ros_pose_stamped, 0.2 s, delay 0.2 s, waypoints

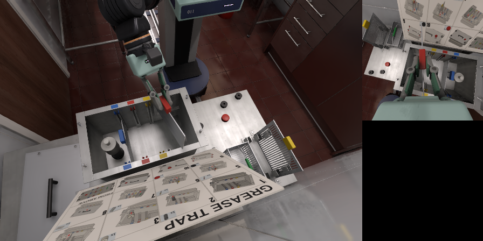R 693 -361 350, 66 17 -73, 23 -97 -1, 13. Camera 931 -418 767, -38 19 -91, 32 95 6
pose: {position: {x: 0.6929, y: -0.3608, z: 0.3498}, orientation: {x: -0.924, y: -0.108, z: -0.363, w: 0.049}}
gripper: {position: 0.0133}

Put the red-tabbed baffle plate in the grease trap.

pose: {position: {x: 0.6720, y: -0.4461, z: 0.3383}, orientation: {x: -0.930, y: -0.003, z: -0.366, w: 0.004}}
gripper: {position: 0.0000}
